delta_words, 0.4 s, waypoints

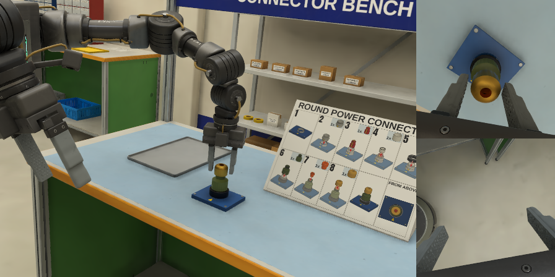R -183 247 538, 42 91 1, 66 -30 -70, 110. L 73 452 1108, 0 100 0, 97 0 -23, 48. Base. Camera 551, 3 32 95, 100 -8 0

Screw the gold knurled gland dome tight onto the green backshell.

R up 1 away 1 tipaway 0 L right 1 ccw 41 close 22 B500500500
